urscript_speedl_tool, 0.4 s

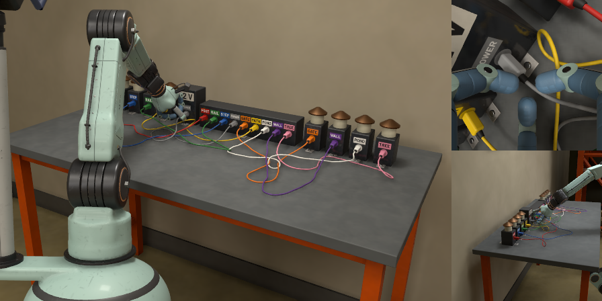R -153 538 1671, 41 73 54, -30 67 -68, 18, tips 0 -17 132, 15 9 132, -15 9 132. Base. Camera 582, 1 37 93, 100 -2 0

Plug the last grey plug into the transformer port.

speedl(in_tool([0.008, 0.019, -0.171, -0.09, 0.03, 0.01]), a=5)
rq_move(177)
set_thumb([0.000, -0.042, 0.001])
set_index([0.034, 0.020, 0.003])
set_middle([-0.035, 0.020, 0.003])
set_base([0.000, 0.000, 0.000])
